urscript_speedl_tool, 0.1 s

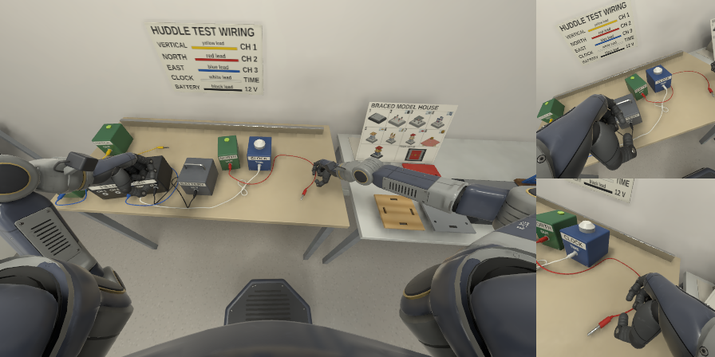R 192 607 433, -39 92 -4, -11 0 99, 13, tips 17 28 106, 17 67 108, 6 43 74, -10 40 66, -21 39 60. L -303 391 262, 34 94 1, 2 0 -100, 9, tips 18 -30 106, 18 -64 108, 6 -43 74, -10 -40 66, -22 -39 60. Base. Camera 699, 0 81 58, 100 0 0

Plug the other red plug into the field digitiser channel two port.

speedl(in_tool([-0.006, 0.018, 0.039, 0.27, -0.01, -0.69]), a=5) # right
rq_move(222) # right
set_thumb([0.000, 0.000, 0.000]) # right
set_index([0.000, 0.000, 0.000]) # right
set_middle([0.000, 0.000, 0.000]) # right
set_ring([0.000, 0.000, 0.000]) # right
set_little([0.000, 0.000, 0.000]) # right
speedl(in_tool([0.000, 0.000, 0.000, 0.00, 0.00, 0.00]), a=5) # left
rq_move(231) # left
set_thumb([0.000, 0.000, 0.000]) # left
set_index([0.000, 0.000, 0.000]) # left
set_middle([0.000, 0.000, 0.000]) # left
set_ring([0.000, 0.000, 0.000]) # left
set_little([0.000, 0.000, 0.000]) # left
set_base([0.000, 0.000, 0.00])
